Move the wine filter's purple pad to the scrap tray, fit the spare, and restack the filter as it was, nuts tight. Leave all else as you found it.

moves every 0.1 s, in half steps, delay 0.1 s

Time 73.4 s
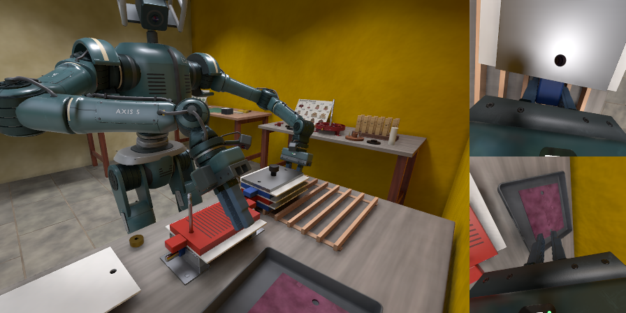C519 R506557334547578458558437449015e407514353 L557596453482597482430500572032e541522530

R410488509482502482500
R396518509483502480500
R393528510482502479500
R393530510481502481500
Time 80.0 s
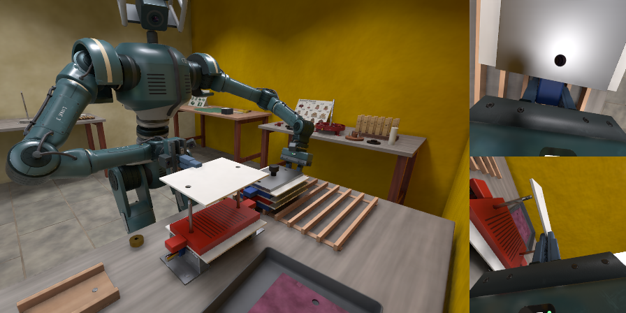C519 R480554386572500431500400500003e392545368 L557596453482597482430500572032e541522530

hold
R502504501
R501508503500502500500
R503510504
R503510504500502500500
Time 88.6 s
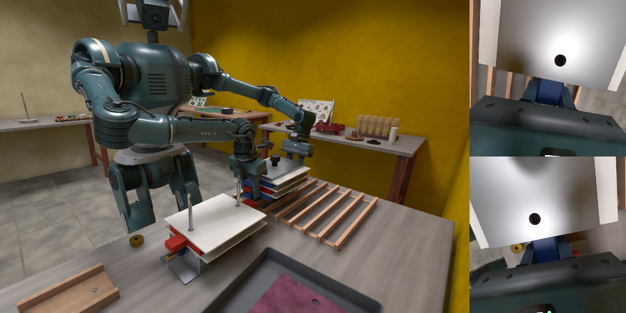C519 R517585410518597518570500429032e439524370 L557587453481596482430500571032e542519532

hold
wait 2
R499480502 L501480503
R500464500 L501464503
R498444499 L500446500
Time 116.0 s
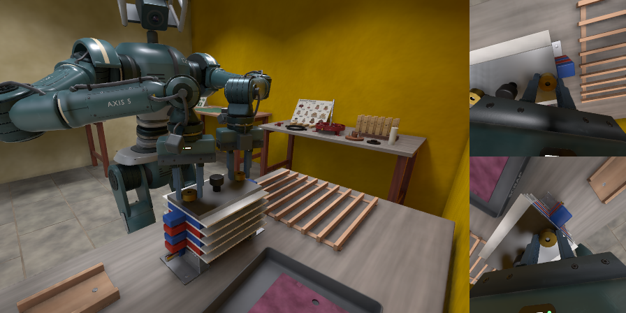C519 R478560359501600501401501487033e403516353 L506562388501600500597499524032e522505461

L500494500499504502500
hold
hold
R499500502500500500500 L499500502500500500500
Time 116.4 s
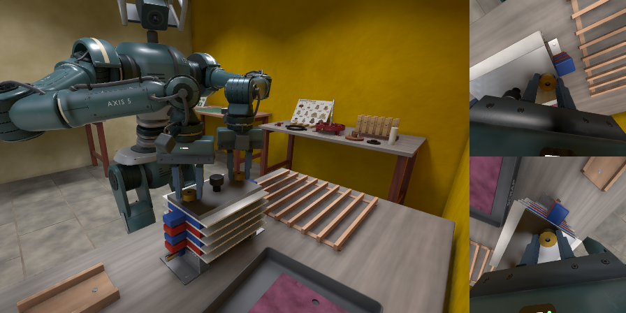C519 R478560359501600501400501498033e403516353 L506562388501600500599499513032e522505461

hold
hold
hold
R498498499498452504510 L500498500499452502510
R498496499499406502500 L500496500499406502500
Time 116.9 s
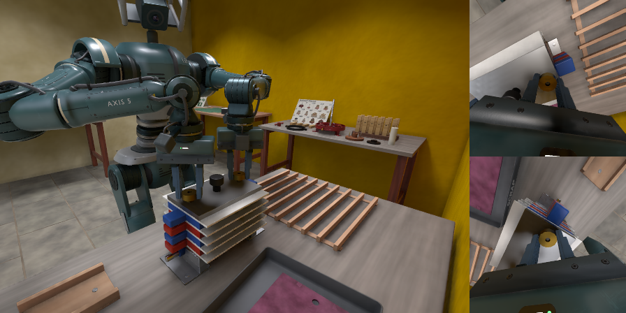C519 R478560359501600501400501499033e403516353 L506562388501600500599499513032e522505461

R500496500502390501500 L500496500499392502500
R501498503502390501500 L500500500501390503500e500502500
R501500503502390501500 L501500498502390501500
R500500500503390499500 L501500498500390500500
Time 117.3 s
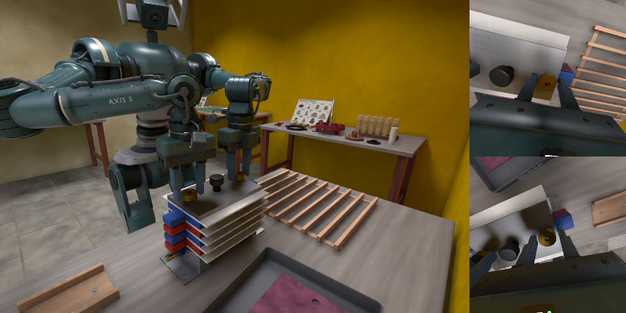C519 R478559359500600500428500431043e404515353 L506562388500600500563500578042e522506461

R500500500503390499500 L498500499500390500500
R500500500501390498500e497486496 L500500500502390501500
R500500500501390498500 L500500500502390501500
R500500500503390499500 L500500500500390500500e500502500
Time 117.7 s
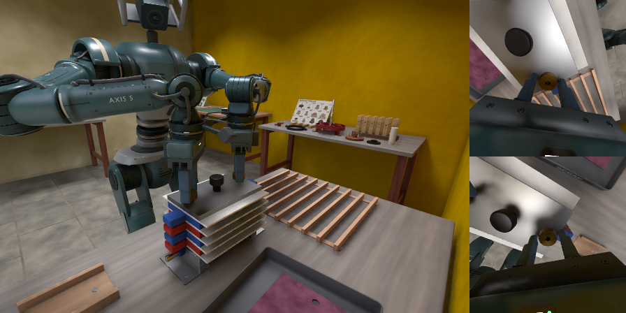C519 R478559359500600500503500400043e404513353 L506562388500600500486500599042e522508461

R500502500503390499500 L500502500500390500500
R500502500501390498500 L500500500500390500500
R500500500501390498500 L499500502501390503500
R500500500503390499500 L499500502501390503500e500504500
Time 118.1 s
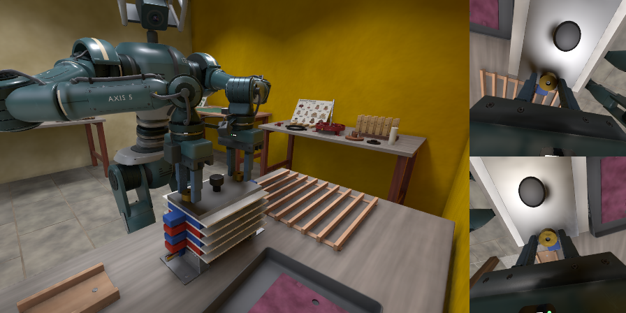C519 R478560359500600500575500434043e403512352 L506562388501600500417501556042e522510461

R500500500503392499500 L500502500502390501500
R500500500501392498500 L501500498500390500500
R500500500501390498500e499488497 L500500500500390500500
R500500500501390498500 L500500500500390500500
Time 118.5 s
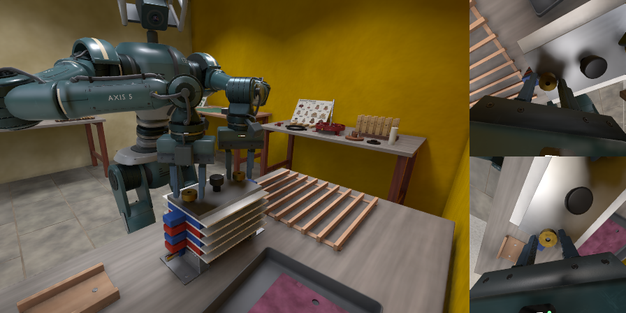C519 R478560359500600500599500510043e403511352 L506562388500600500403500477042e521511461

R500500500503390499500 L500502500502392501500
R500500500503390499500 L500500500502390501500e496508500
R500502500503390499500 L500500500499390502500
R500502500501404498480 L500500500500406500481
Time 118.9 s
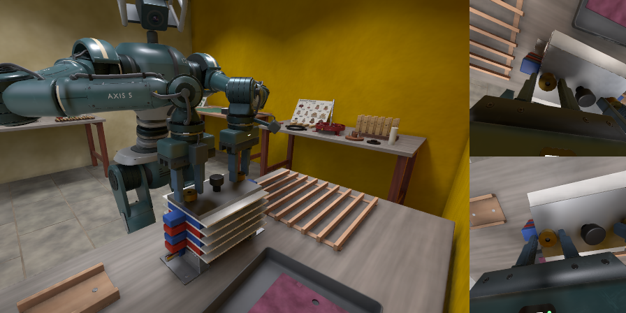C519 R478560359500600500560500580043e403509352 L506562388500600500451500413042e520514461

R500500500500482500500 L500502500500482500500
R498500499499564502500 L498500499500564500500
R500500500497602501500 L500500500498602499500e508484502
R500500500497610501500e500500500 L500500500498610499500
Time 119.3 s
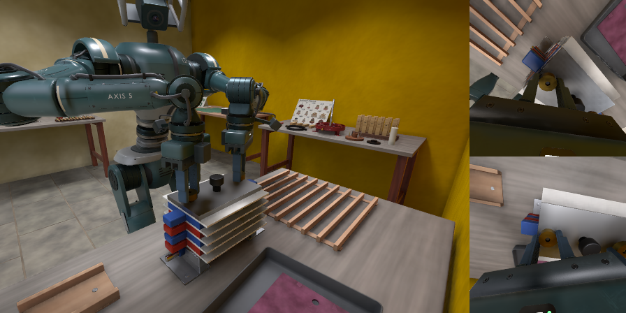C519 R478560359500600500546500589033e403509352 L506562388500600500465500406033e520515461

R500500500496612503500 L500500500498612499500
R498500499496612503500 L500500500498610499500
R498500499495610504500 L500500500498610499500
R498500499497610505500 L500500500498610499500
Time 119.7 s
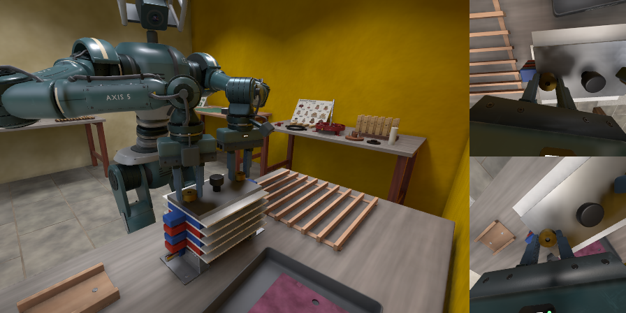C519 R478560359501600501597499526033e403510352 L506562388500600500407500462033e521512461

R498500499497610505500e506500501 L500500500498610499500e505488503
R498500499497610505500 L500500500497610501500
R498498499499610506500 L500500500497610501500
R498498499499610506500 L500500500497610501500
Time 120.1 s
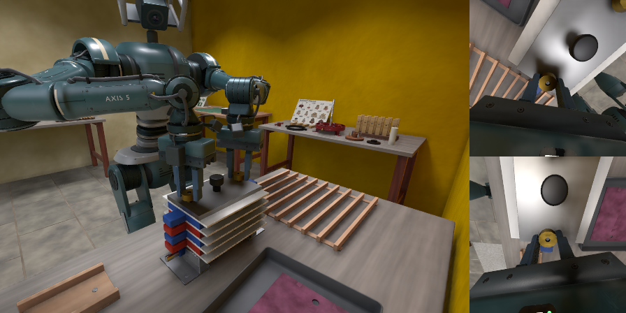C519 R478560359502600500585498447033e402511352 L506562388500600501410500543033e521510461

R498498499499610506500 L500500500497610501500
R498498499501610507500e508502502 L500500500497610501500e506490501
R498498499500612504500 L500500500498610499500
R498498499501612503500 L500500500498610499500
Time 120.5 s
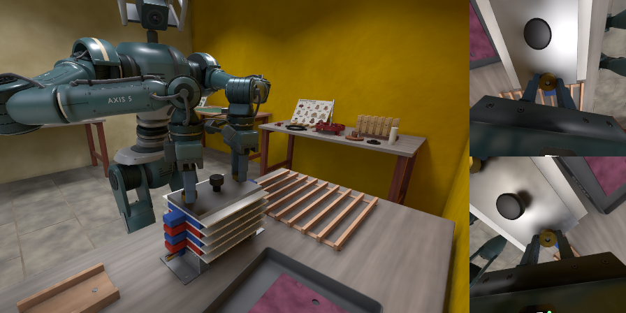C519 R478560359501600499518499402033e403513353 L506562388500600501470500595033e522508461

R498498499501610503500 L500500500497612501500
R498498499501610503500 L500500500497612501500e505490503
R498498499499610502500e502502501 L500500500497610501500
R498498499499610502500 L500502500497610501500
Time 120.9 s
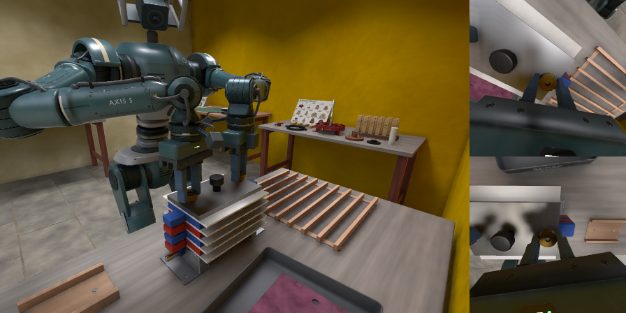C519 R478560359500600500432500427033e403515353 L506562388501600501559499581033e522506461

R498498499498610504500 L500502500497610501500
R498498499498604504500 L501502498497602501500
R498498499498566504500 L501502498497564501500
L500500500496524503500
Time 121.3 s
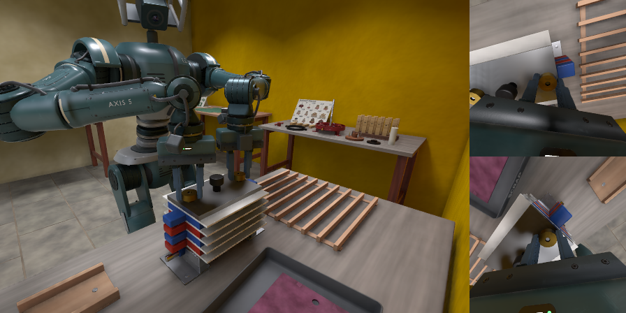C519 R478560359501600500401501488033e403517354 L506562388501600501597499524033e522506461

hold
hold
R498498499501454503510 L500500500499452502510
R498498499501408503500e505486496 L500500500499406502500e501500503
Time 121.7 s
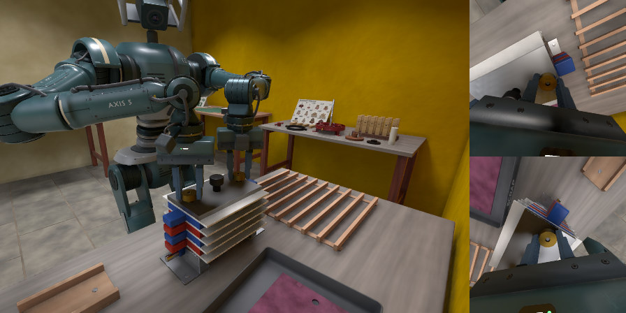C519 R478560359501600500400501499033e403517354 L506562388501600500599499513033e522506461

R499500502499390502500 L499500497498392504500
R500500500500390500500 L501500498499390502500
R500500500502390501500 L500502500500390500500
R500500500503390499500 L500500500500390500500
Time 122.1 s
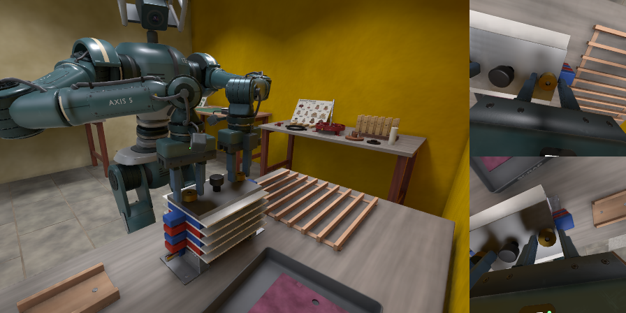C519 R478560359500600500428500431043e403515353 L506562388500600500563500577043e522507461

R501500503503390499500e499488497 L500500500500390500500e500502500
R502500501503390499500 L500500500502390501500
R500500500501390498500 L498500499501390503500
R500500500501390498500 L499500502499390502500
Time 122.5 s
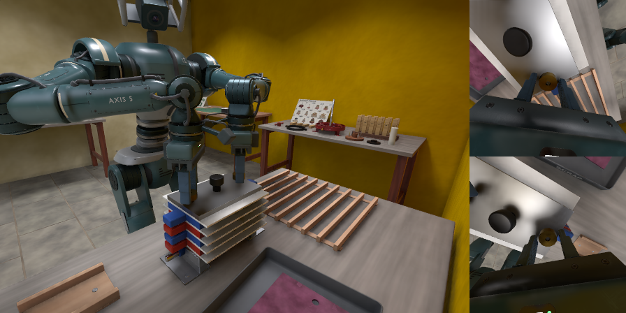C519 R478560359500600500502500400043e404513353 L506562388501600500486500599043e522508461

R500500500503390499500 L500500500500390500500e500504500
R500500500503390499500 L500500500502390501500
R500500500501390498500 L500500500502390501500
R500500500501390498500e501488498 L500500500502390501500
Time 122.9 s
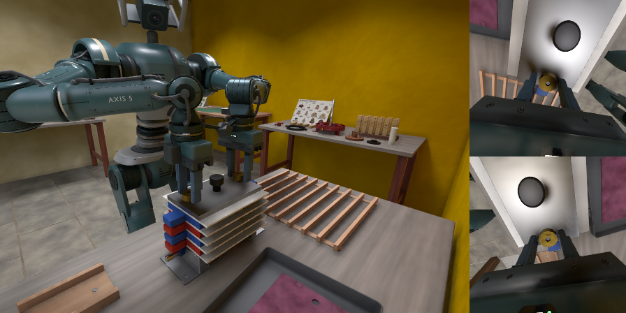C519 R478560359500600501575501434043e403512352 L506562388500600500418500557043e522509461

R500500500501390498500 L500500500500390500500
R500500500501390498500 L500500500500390500500
R500500500502390501500 L500500500500390500500e498506499
R500500500502390501500 L500500500501390503500
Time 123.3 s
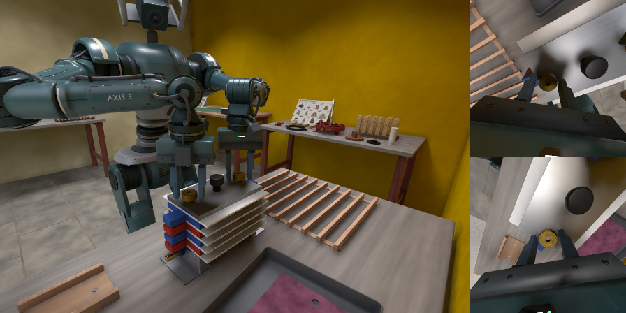C519 R478560359500600500599500510043e403510352 L506562388501600500403501478043e521512461

R500500500503390499500 L500500500501390503500
R500500500503390499500 L500500500502390501500
R500500500501390498500e498490499 L498500499500390500500e498508499
R500500500501406498481 L500500500500406500480
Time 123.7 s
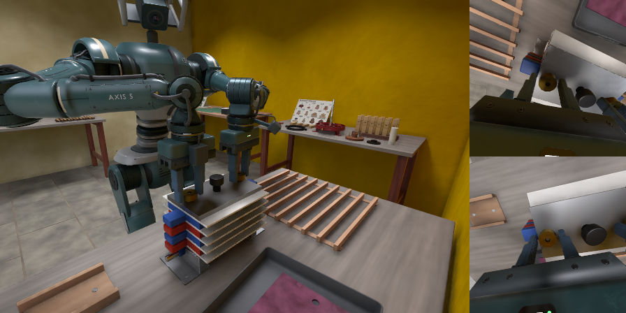C519 R478560359499600500560500580043e404510352 L506562388500600500450500413043e520514461

R500500500501482498500 L502500501500482500500
R500500500500564500500 L500500500500564500500
R500500500499602502500 L500500500498602499500
R500500500499610502500 L500500500498610499500
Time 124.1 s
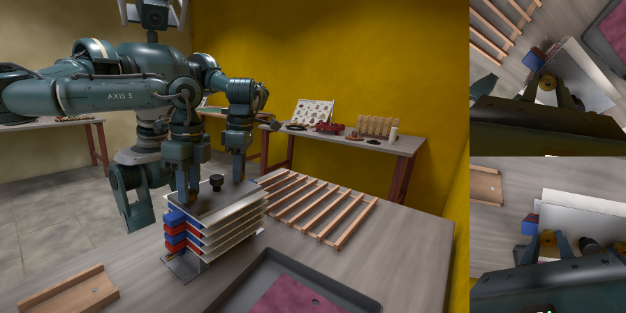C519 R478560359500600500546500589033e403509352 L506562388500600500465500406032e520514461

R500500500497610501500e500500500 L500500500498610499500e505482498
R500500500496610503500 L500500500498610499500
R498500499498610504500 L500500500498610499500
R498500499498610504500 L500500500498610499500
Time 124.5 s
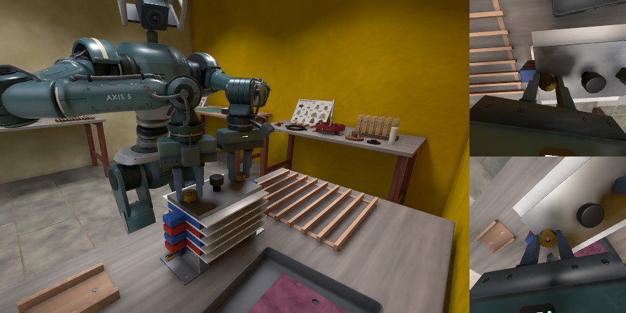C519 R478560359501600500596499526032e403510352 L506562388500600500407500462032e521511461

R498500499497610505500 L500500500498610499500
R498500499497610505500e506502501 L500500500498610499500
R498500499500610504500 L500500500498610499500
R498500499500612504500 L500500500498610499500e504484500
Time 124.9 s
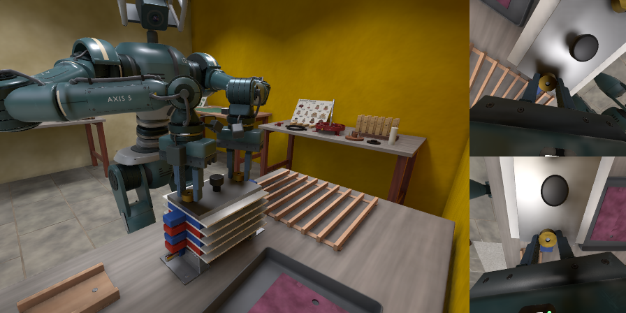C519 R478560359501600500585499447032e403512352 L506563388500600500409500542032e521510461

R498500499500612504500 L500500500496610498500
R497500501499610502500 L500500500496610498500
R497500501499610502500e502502501 L500500500496610498500
R497500501499610502500 L501500498496610498500
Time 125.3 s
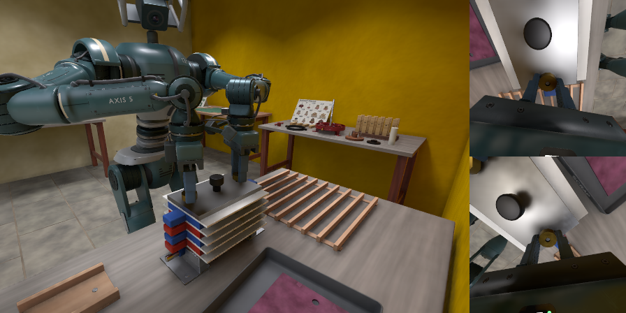C519 R478560359500600500518500402032e403513353 L506563388500600501470499595032e522508461

R497500501498610504500 L501500498496610500500
R497500501498610504500 L501500498496610500500
R497500501498610504500 L501500498496610500500e505492503
R497500501497610505500 L501500498496610500500
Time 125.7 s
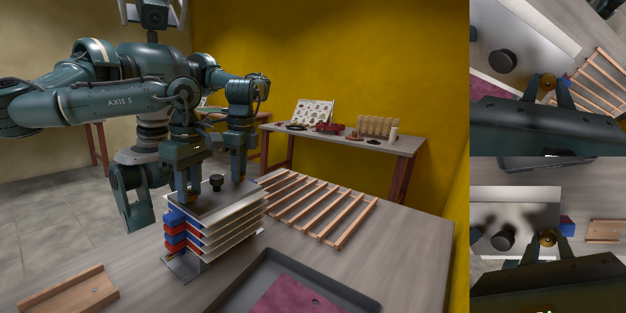C519 R478560359501600501440501420032e403515353 L506563388501600501550499587032e522507461

R497500501497610505500e506502501 L501500498497610501500
R497500501497602505500 L501500498497604501500
R497500501500564504500 L499500497497564501500
L499500497499522502500
